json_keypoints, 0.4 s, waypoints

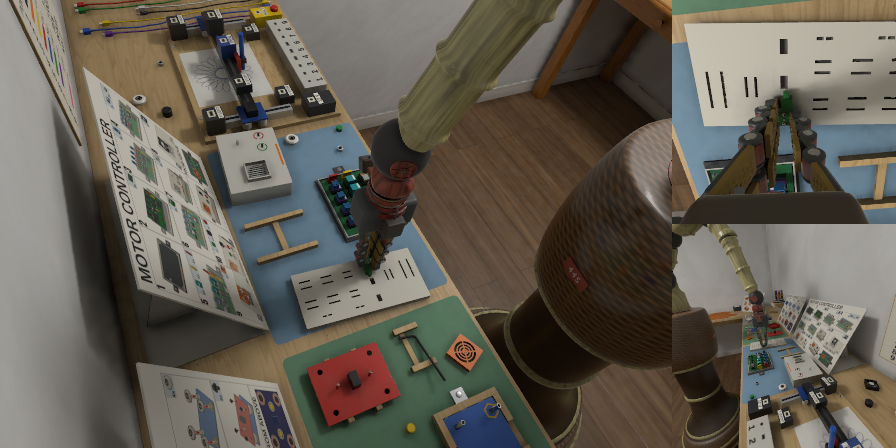R 540 -140 38, 1 0 -100, 100 8 1, 11. Base. Camera 788 252 755, -24 -54 -81, -96 28 10
{"arm": {"points": [538.5, -139.9, 157.6, 524.2, -140.8, 37.4, 554.8, -138.5, 37.7]}, "base": [0.0, 0.0, 0.000]}

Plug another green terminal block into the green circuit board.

{"arm": {"points": [525.6, -165.7, 198.8, 513.5, -166.7, 78.7, 539.9, -164.5, 78.9]}}
